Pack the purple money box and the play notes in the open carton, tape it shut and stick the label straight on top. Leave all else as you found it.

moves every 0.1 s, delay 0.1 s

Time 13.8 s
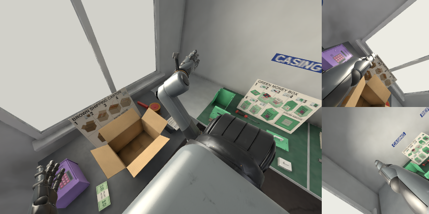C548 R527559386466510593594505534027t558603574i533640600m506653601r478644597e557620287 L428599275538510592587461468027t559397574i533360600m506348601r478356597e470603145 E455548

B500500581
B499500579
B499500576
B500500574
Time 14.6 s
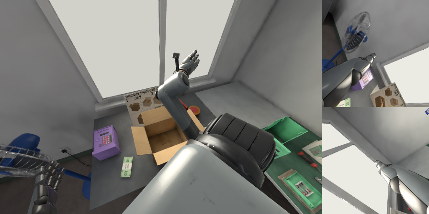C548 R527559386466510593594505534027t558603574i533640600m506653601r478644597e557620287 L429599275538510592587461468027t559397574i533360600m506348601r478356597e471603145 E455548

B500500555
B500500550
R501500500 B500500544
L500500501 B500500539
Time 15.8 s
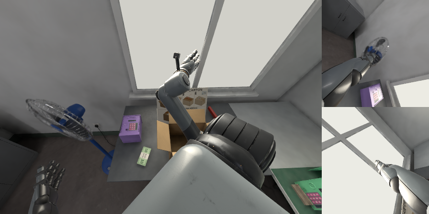C548 R528559385466510593594505534027t558603574i533640600m506653601r478644597e558620287 L429599275538510592587461468027t559397574i533360600m506348601r478356597e470604146 E455548

hold
R496500508495494498500 L503505508500501494500
R493500515490488497500 L507511515501501487500
R490501516489486496500 L509513520501501485500
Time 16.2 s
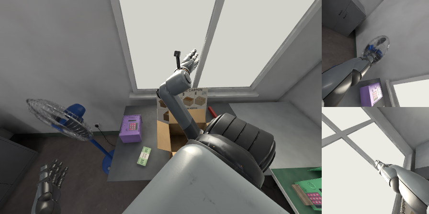C548 R526559389458517589591506541027t558603574i533640600m506653601r478644597e557619291 L430601279540505592582454467027t559397574i533360600m506348601r478356597e471607150 E455548

R488502515489485495500e504492523 L510512521500502485500
R486503511489485494500e505491523 L510511521499502485500
R484504507489485494500e503491521 L511511520498502486500
R483505505489485494500 L512511521498502486500
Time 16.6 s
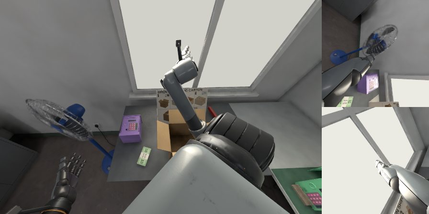C548 R519561393441535573580508560027t558603574i533640600m506653601r478644597e559616300 L435606287543497590569436466027t559397574i533360600m506348601r478356597e471613159 E455548

R483506504490486493500 L512511522497502486500
R481508502490486493500 L512510522496502487500e493511521
R480509500490485493500 L513509523496502487500e487509518
R480510498490485493500 L513509523496502488500e485509519
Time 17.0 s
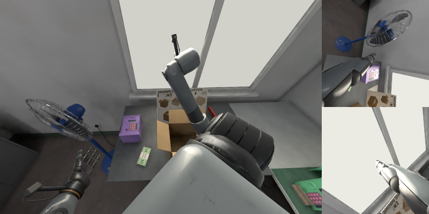C548 R510565393431551552566512575027t558603574i533640600m506653601r478644597e559612307 L440610297544493589553421467027t559397574i533360600m506348601r478356597e469618168 E455548

R481511496491485492500 L514509522495503488500e479508518
R481512494491485492500 L515509522494503488500e472507517
R480513493491485492500 L515509523493502489500e476506520
R480515492491485492500 L515509523492501490500e478505522
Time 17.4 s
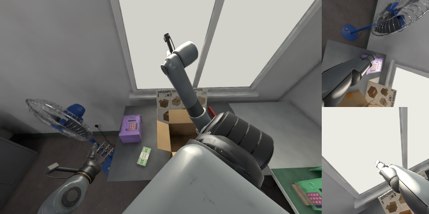C548 R502571390429565528549516586027t558603574i533640600m506653601r478644597e559609313 L447615307546492588536411473027t559397574i533360600m506348601r478356597e459621177 E455548

R480516491491486492500 L515509523492501490500e480504524
R481517490492486492500 L516508522491501491500e479503525
R481518489491485492500 L517508522491501491500e475501526
R481519489491485492500 L516508521490501492500e475499527
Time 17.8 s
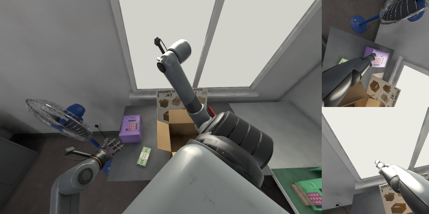C548 R493579385434575503531524592027t558603574i533640600m506653601r478644597e557607316 L454619317546497589522404485027t559397574i533360600m506348601r478356597e449622187 E455548

R480521489491485492500e504491509 L515509521489500493500e478498529
R481523488491486492500e515485512 L514509521488499494500e481497531
R482523488491486492500e519481514 L514509520488499495500e482495532
R482524488491486492500e516478515 L514509519487498496500e482493533
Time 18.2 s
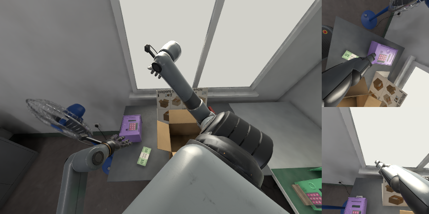C548 R485589379446581479514534593027t558603574i533640600m506653601r478644597e562601321 L461623326546508589513401502027t559397574i533360600m506348601r478356597e441621201 E455548

R481526489491486492500e513476516 L512509518486497497500e483491534
R479527490490486492500e505479516 L509509517486496498500e484489535
R478528491490486492500e492487515 L506510517486494500500e485487535
R477529492490487493500 L503509516485493502500e486484537
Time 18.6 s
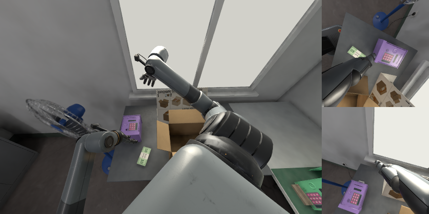C548 R477601374463582456499547588027t558603574i533640600m506653601r478644597e563592328 L465628334540525588509403524027t559397574i533360600m506348601r478356597e434616216 E455548

R476530493489487494500 L500508515485491504500e487481537
R474530495489488494500 L496506513486489506500e485477536
R473529497490490495500 L492504512487489507500e483474536
R472528499490491496500 L487503511488488508500e483471534
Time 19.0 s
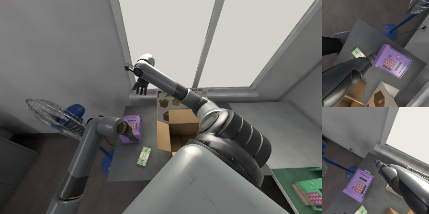C548 R466614371480576438489561578027t558603574i533640600m506653601r478644597e551592333 L462632340524546586511411545027t559397574i533360600m506348601r478356597e428607231 E455548

R471526500490492497500 L484500510490487508500e485470532
R470524502491493498500 L482497509492486509500e487468529
R469523503492494499500 L479495508493486511500e489467527
R468522504493495501500 L477493507495486511500e491466525
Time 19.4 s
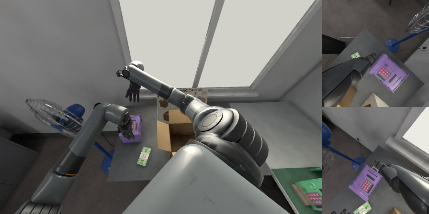C548 R453625371491565425482573566027t558603574i533640600m506653601r478644597e535590336 L454632344498559581512420558027t559397574i533360600m506348601r478356597e422593244 E455548

R470520504493497501500 L478492507496486510500e494469522
R481512503496499501500 L486494504498491507500e498480514
L496497501
R501499500501500500500
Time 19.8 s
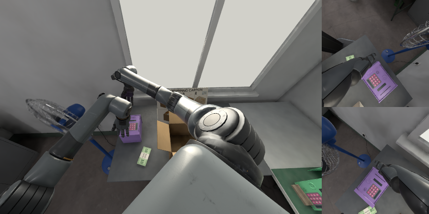C548 R445630372493560420479578560027t558603574i533640600m506653601r478644597e524587336 L447630346481560578512423562027t559397574i533360600m506348601r478356597e421584250 E455548

hold
hold
R503522500 L503522505e503496505
R505543500 L505544509e507492511
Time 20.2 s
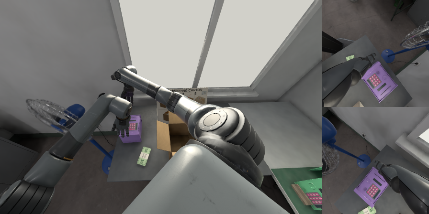C548 R446633373493560421479577560027t558603574i533640600m506653601r478644597e524588336 L448634347482560578512423562027t559397574i533360600m506348601r478356597e421583252 E455548

R507552500 L506551510e512493513
R507549500 L506548510
R505542495 L504541510
R502531490 L502532509e521500511
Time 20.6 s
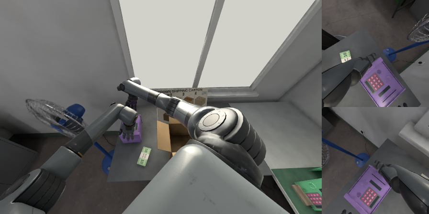C548 R448654371493560420479578560027t558603574i533640600m506653601r478644597e522592332 L449654351481560578512423563027t559397574i533360600m506348601r478356597e429583256 E455548

R501517486 L500518510e517491513
R501506485 L498506514e516489513
R501501485 L499500516e518491512
R502500485 L500499515
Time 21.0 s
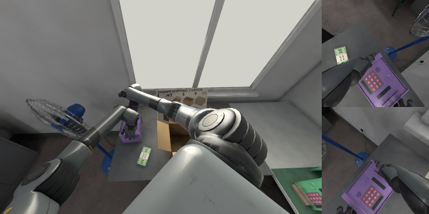C548 R449659366493561421480577561028t558603574i533643596m506653601r478644597e526597330 L449659357481561577512423563029t559397574i533356596m506348601r478356597e437579262 E455548

R501500488i500497503r500497503 L500499511i500501500
R500501490i500496504r500497503 L501499508i500504504m500501502
Rm500500501r500496504 Li499504504m500501502r500503504
R498501490i500497503r501495505 L500498506i499505505r500504505
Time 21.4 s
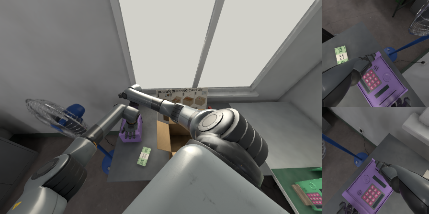C548 R450659365492562422480576562029t558603574i534645594m506653601r478646596e528598329 L449659358481562576512425565031t559397574i534353592m506346600r478353593e440578263 E455548

R497499490i499495504r500498501 L500496506i499505505
R497489490i500496503r501495505 L500486506i499505505
R498476490i499495503r500498501 L501473506i499506505m500502502r501505506e486486502
R498461490i500497502m500500499r501494505 L501458506r501506507e481475504
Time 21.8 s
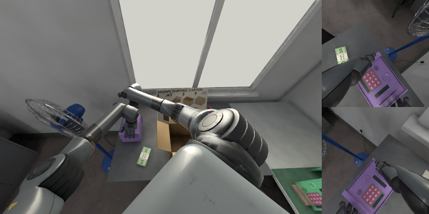C548 R450654365493562422480576562029t558603574i534644594m506653601r478646595e530597329 L449654357481562576512425565030t559397574i534354593m506346600r478353593e436576262 E455548

R498450490i500496504 L501447505m500502503e479470504
R499445491m500499501r501495503 L501443504i499506505m500503504r501507509
R500444493i499495507m500499502r500497502 L500443504i499505505r501508509
R499445494i499494508r500497502 L499443505i499505506
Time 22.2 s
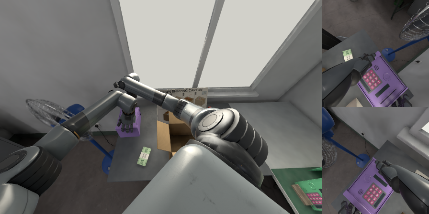C548 R449632364492562422480575562031t558603574i534646591m506656597r478647592e532593333 L449632358482562576512424564029t559397574i533356593m506346600r478354595e428564264 E455548

R500445494i499493509m500497504r501495505e504477516 L499444505r501506507
R500444493i499491511m500496505e509466522 L499443504i499505506m500503504r501508508
R500445493m500495506r501495506e510460522 L500442504i499505507r501509509
R500445492i499491511m500495506r501495507e508457520 L500443504i499506507m500503504
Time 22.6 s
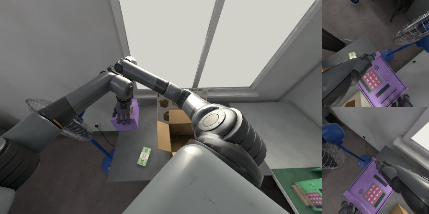C548 R449608364492562422480576562031t558603574i534646592m506656598r478646592e536580341 L450608358482562576512425565030t558397574i534356594m506345600r478355595e424553264 E455548

R500448492m500494507r501494507e506459516 L499447504i499506507m500505505r501509509
R500467492i499491511m500494507r501494508e503474509 L498466505i499506507m500506506
Ri499492510m500494507 L498486505i499506507r501509510
Ri499490511m500494507r501494508 Li499506508m500504504
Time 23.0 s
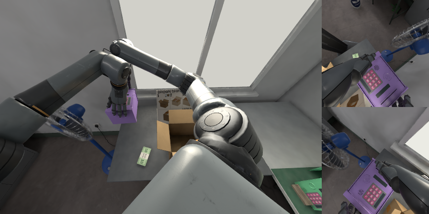C548 R449594365492563422480575563030t558603574i534645593m506654600r478646594e538568346 L450594358482563576512425565029t558397574i534356594m506347601r478355595e423546265 E455548

R499500493 Li499505506
Ri499489511m500494506r501494508 Li499507508
Rm500494506r501493508 Li499508509r501510511
Ri499489511r501493508 L499497505r501511511
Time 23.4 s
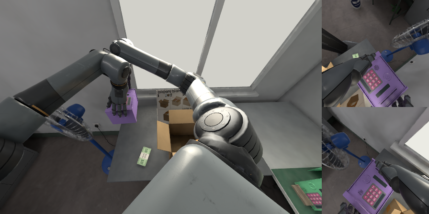C548 R449594365492563422480575563029t558603574i533644595m506653601r478645596e538568345 L450594358482563575512425565029t558397574i534356594m506347601r478354595e423546264 E455548

Rr501493508 Li499508509 B497500495
Rr501493508 B492500482
R501499491i499489511 L500498506i499509509 B486500465
R505498490i499489512r501492509 Li499509510r501511511 B480501450
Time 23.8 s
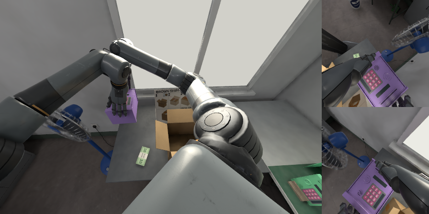C548 R450594365492563423481575563029t558603574i533644595m506653602r478645596e539568345 L450594358482563575512425566029t558397574i533356595m506347601r478355596e426546264 E455548

L506496505 B475501439
Ri498488512 Li499509510 B472502432
R502499489r501493507 Lr501511511 B470502429
L498497505505501500500m500503504 B469502429
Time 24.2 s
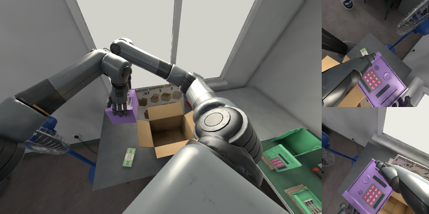C548 R450594365492563423480575563028t558603574i533643596m506652602r478644597e538568345 L450594357482563575512426566029t558397574i533356595m506347602r478355596e423546264 E455548

Li499509509r501512511 B470502433
Ri498488512r501493507 B473502438
R498499489496499500500m500496504r501493508 B478501447
Li499510510m500503503r501512512 B483501460
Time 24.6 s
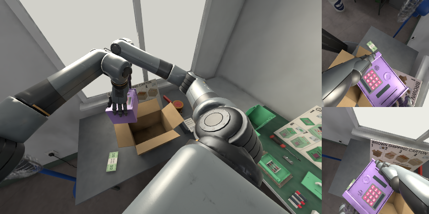C548 R450593365491563423480575563028t558603574i533643596m506652602r478644597e537568346 L450594358482563575512425565028t558397574i533357595m506347602r478356597e423546265 E455548

R495501490 L494499507m500502503 B488501475
R493502490 B495500489
Rr501493507 L492499506
Rr501492508
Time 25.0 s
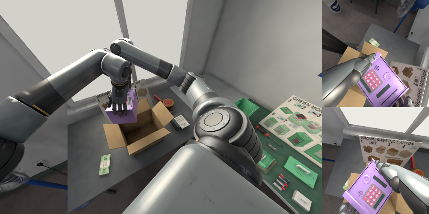C548 R449593365491563423481575564028t558603574i533643596m506652602r478645597e537568346 L450594358482563575512425565029t558397574i533357596m506346601r478356597e423546264 E455548

Ri498487512r501493507 L495499507i499510510m500503503r501511511
R500500489496498500500r501492508
Lm500502502
Ri498487513 Lm500502501
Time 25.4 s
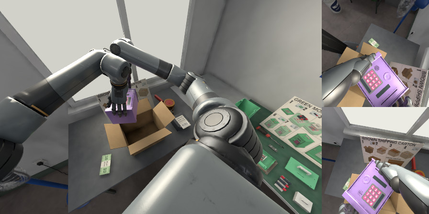C548 R449594365492563423480575564028t558603574i533643596m506652602r478644597e538568346 L450594357483563575512425566028t558397574i533357596m506347602r478356597e423546264 E455548

Lm500503502
Li499510511
Rm500497505 Lm500503503
Rr501493507 Li498511511m500504504
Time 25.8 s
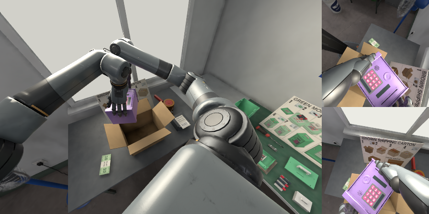C548 R450594365492563423481575564028t558603574i533643596m506652602r478644597e538568346 L450594357483563575512425566028t558397574i533356596m506348602r478356597e424546264 E455548

Ri498486513m500497504
Rm500495505
R501495488496501500500m500495506 L500493506505502501500
R507484486495508500500m500496504e518489502 L504481504505510500500
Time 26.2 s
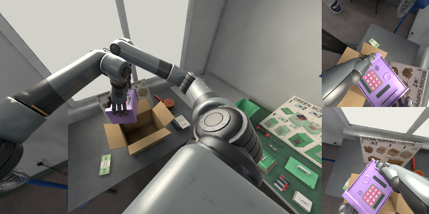C548 R450593365490564423482574564028t558603574i533643596m506652603r478644597e539568346 L450593357483563575513426566027t558397574i533357596m506349602r478356597e423546264 E455548

R514475484495514500500e528484502 L507472501505517500500
R517474482495517501500m500495505 L510471500505519500500m500503504
R516478481495517501500m500498502 L512475500505519500500r501511510
R515483482495517501500r501493508 L512480501505519500500
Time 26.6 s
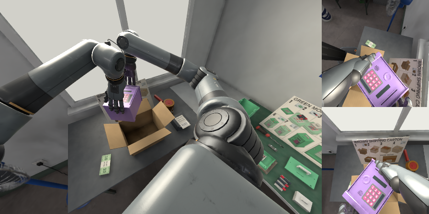C548 R456583363470563428498575567028t558603574i533643596m506652603r478644597e551562346 L454583355503564577529426560028t558397574i533357596m506348602r478356597e418542261 E455548

R513487482495517501500 L511485502505519499500m500502502
R512492483495517501500m500498502r501493508 L512490503505520499500m500501502
R512496482495516501500i498486513 L513494502505520499500
R512500481496516502500r501493507 L515497501505520498500m500501502
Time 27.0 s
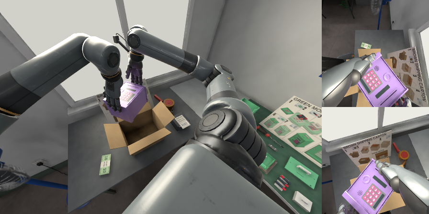C548 R463579360452563439517575564028t558603574i533643596m506652602r478644597e564558342 L459579353524564573545426550028t558397574i533357596m506347602r478356596e415541259 E455548

R511504482496517502500r501494507 L517501501505520497500
R511508482496517502500e523501488 L517506502505520497500m500503503
R510512482496517503500m500499501r501493507 L518511502504520497500m500504504
R509517482496517504500i498485514r501492508 L518515502504520497500r501512512
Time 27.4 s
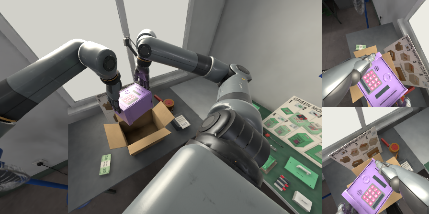C548 R469582357437563455534575557028t558603574i533643596m506652602r478644597e576556337 L463583351544563564556425536028t558397574i533357596m506347602r478355596e412545257 E455548

R508522483497517504500r501492508 L519519501504520497500m500501501
R508525483497517503500r501493507 L520524501504520497500m500501501
R506523484497514503500r501494506 L520522501503517497500
R500512489497507504500i498484515 L516511501503510496500
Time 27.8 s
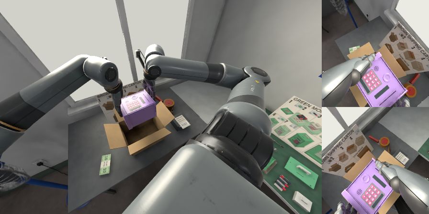C548 R475593353428563473548575546029t558603574i533644595m506652602r478644598e585555330 L468593350558564550564426520028t558397574i533358597m506347602r478355596e412551256 E455548

hold
Lr502513513
Ri498483516
R492504492m500499501 L509503501r502514514
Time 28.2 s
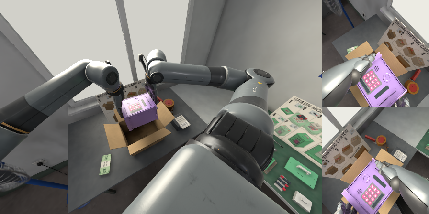C548 R476594353427563474549575544029t558603574i533644595m506653602r478644597e586556329 L468594350560563549564425518028t558397574i533358597m506347602r478355596e412552256 E455548

R490517490497499504500 L508516499
R488529489496499503500i498482517 L506528498502502496500
R488534489r501495505 L505533498501502495500m500501501
R488536490497499504500 L506535500r502514514
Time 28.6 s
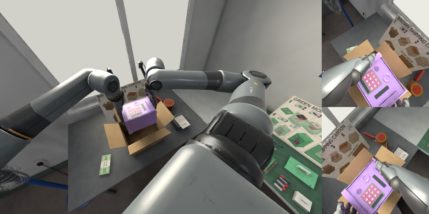C548 R474605351427563473550575543029t558603574i533644595m506653601r478644598e584559330 L467606348561564548564425519028t558397574i533358597m506348602r478355596e410557254 E455548

R491538491 L509537501i499509509
R493539492 L511539502r502515514
R493540493i497481517 L512539503r502514513
R492540493 L512539503i499508508m499500500e509526498
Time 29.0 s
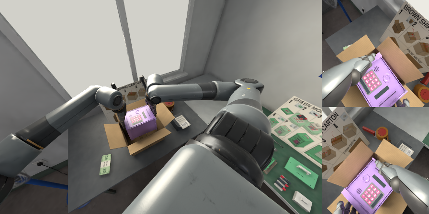C548 R474623351427563473550575543029t558603574i533644595m506653601r478643598e584567329 L466623348561563547563425519027t558397574i533358598m506348602r478356597e412565253 E455548

R491540493 L511539503m500499499r502514513
R491540492i497480518 L511539503
R491540492m500500501 L511538503i499508507
R492538492 L512536503
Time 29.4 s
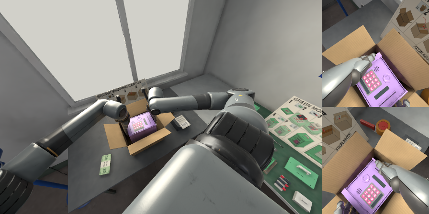C548 R474641350427563473550575543029t558603574i533644595m506653602r478643598e582577326 L466642348561564547563425519028t558397574i533358598m506347601r478356597e416574253 E455548

R492533493 L513531504i499507507
R492527493i497479518m500498502r501496504 L513525504
R491519493m500497503 L512517503
R491513492r501497504 L512511503r502515514
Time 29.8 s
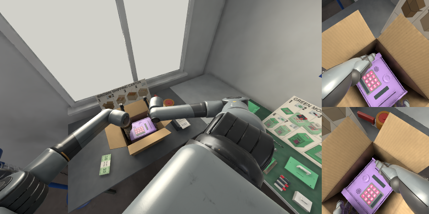C548 R474654350427563473550575543028t558603574i533643596m506652603r478642599e580583324 L466654348561563547563425519028t558397574i533358597m506347601r478355596e420580252 E455548

R490510492m500500499 L512508503i499507507
R491508493m500501498r501498503 L513506503i499506507
Rr501498502 L512502504i499506506
Rm500501499
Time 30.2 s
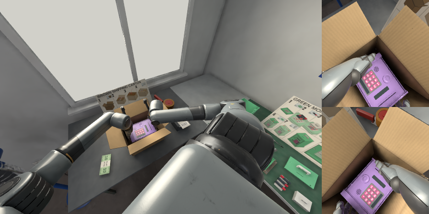C548 R474657351428564474550575544028t558603574i533643597m506652602r478643599e579585324 L466658348561564548564425519028t558397574i533358598m506347601r478356597e421581253 E455548

Li499506506r502515514
R490501494r500499501
R494501496e500498501 L508499502i499505505
R505501502r501500500 L497499497
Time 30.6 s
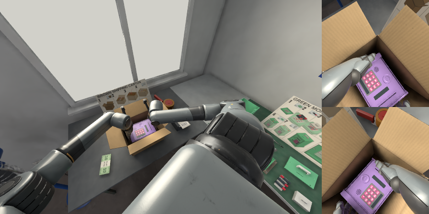C548 R474657350428564474550575544028t558603574i533642597m506653601r478642599e580585324 L466658348561564547564425519028t558397574i533359598m506347601r478356597e421581253 E455548

R511495505 L491493494
R506481502i498483513r500502498 L494479496
R500466500i499489507r500502498 L500465499i500496496r501508507
R499458499i499493504 L502457499i501494495r501506505
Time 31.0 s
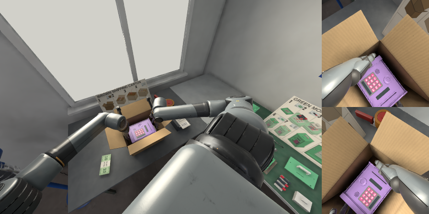C548 R478650352426561472547577542019t558603574i531625612m506653601r478644598e584578324 L463650346563561548562423517026t558397574i533363602m506347601r479365606e415578249 E455548

R500457500i501507495 L502455498i501495495r501504503
R501456501i502518486e506471507 L501454499r499491491e488484498
R500455501i502518485e505468507 L500455500r499488489
R500454501e505470504 L499455500r499489490
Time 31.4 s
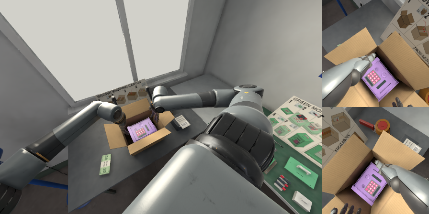C548 R478630352425560472547578542026t558603574i533638601m506653601r478644597e587565327 L463630346563560549561423517028t558397574i533358597m506347601r479362603e409570249 E455548

R500454500e504473502 L499454499r499494494
R501454500e503474501 L500454498
R501462500e503479500 L500461499
R500480500 L501479500
